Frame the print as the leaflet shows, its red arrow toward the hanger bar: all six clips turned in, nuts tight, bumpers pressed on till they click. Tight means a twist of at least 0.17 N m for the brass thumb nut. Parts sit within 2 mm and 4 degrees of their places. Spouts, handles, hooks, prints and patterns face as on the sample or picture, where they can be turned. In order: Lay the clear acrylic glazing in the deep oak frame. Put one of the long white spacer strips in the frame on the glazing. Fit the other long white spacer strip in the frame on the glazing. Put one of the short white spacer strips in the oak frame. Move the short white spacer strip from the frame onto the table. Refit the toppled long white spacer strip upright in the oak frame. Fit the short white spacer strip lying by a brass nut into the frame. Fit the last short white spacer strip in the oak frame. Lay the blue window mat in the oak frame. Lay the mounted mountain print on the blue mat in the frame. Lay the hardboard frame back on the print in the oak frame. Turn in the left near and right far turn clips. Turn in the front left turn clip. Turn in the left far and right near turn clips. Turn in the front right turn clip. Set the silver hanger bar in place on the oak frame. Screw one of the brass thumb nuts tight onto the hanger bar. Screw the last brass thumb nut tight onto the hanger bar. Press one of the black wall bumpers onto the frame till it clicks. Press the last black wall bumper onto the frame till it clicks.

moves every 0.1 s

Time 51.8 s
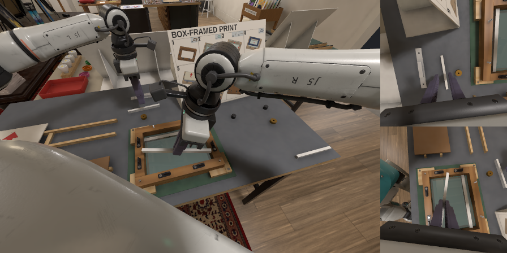C551 R489589304469595501501500600008e578518272 L450591365500600500531500405030e394531315

hold
R501502500
R501505500
R501509500
R502512500500499500500
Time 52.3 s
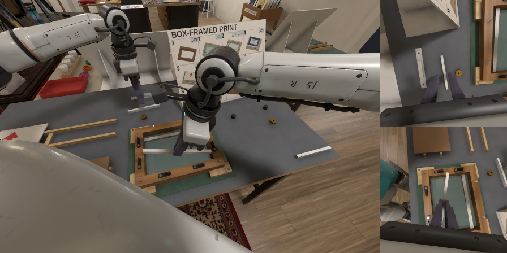C551 R490591304469595501501500600008e578519272 L449591365500600500531500405030e394531315

R502514498500497500500
R501513497500495500500
R501510495500491500500
R502508492500487500500
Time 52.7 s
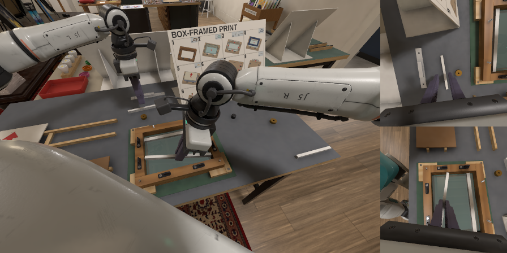C551 R490597303469595498493500600008e579523273 L450591365500600500531500405030e394531315

R503506491500486500500
R502505492500488500500
R501504496500493500500
R500502498500497500508
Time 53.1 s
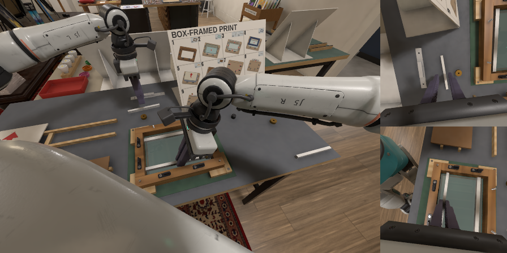C551 R491599300470595493476500597008e579526273 L449591365500600500531500405030e394531315

R500501499
hold
hold
hold
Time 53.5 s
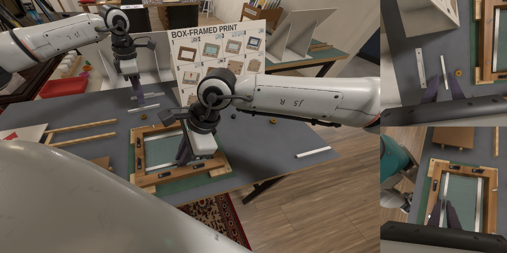C551 R491600299470595493475500597016e579526273 L450591365500600500531500405030e394531315

hold
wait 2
R500490500
R500481501
R499485506
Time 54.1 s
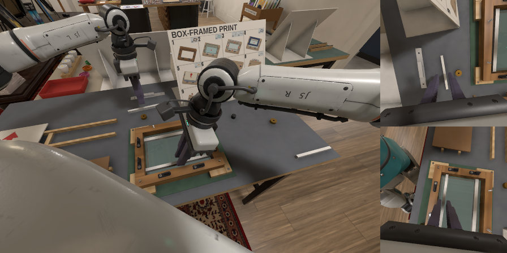C551 R491594300470595493475499597016e579524273 L450591365500600500531500405030e394531315

R498496511
R496504514
R496509515
R498512508
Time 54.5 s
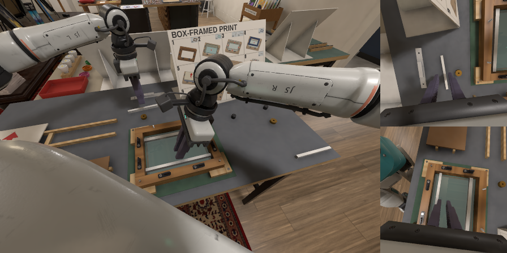C551 R490597306470595492475500597016e576525274 L450591365500600500531500405030e394531315

R500512499500500500500
R502508492
R504503488
R503500489
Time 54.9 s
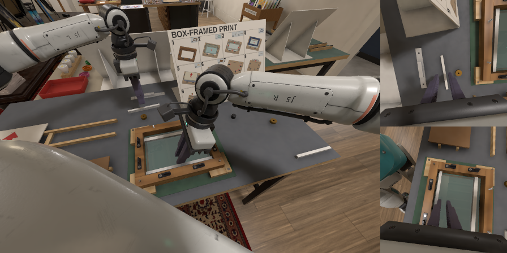C551 R491600302470595492475500597016e577527274 L450591365500600500531500405030e394531315

R502500493
hold
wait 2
R500498498
R500494499
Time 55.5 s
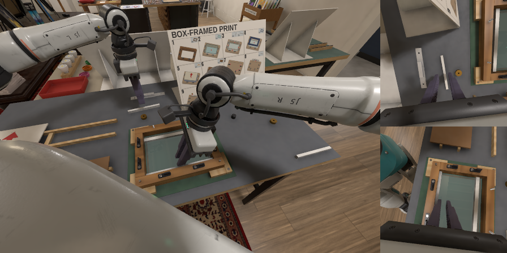C551 R491599301470595493475500597016e579526273 L450591365500600500531500405030e394531315

R500489501
R500486502
R499485502e496488500
R499484502e496489500
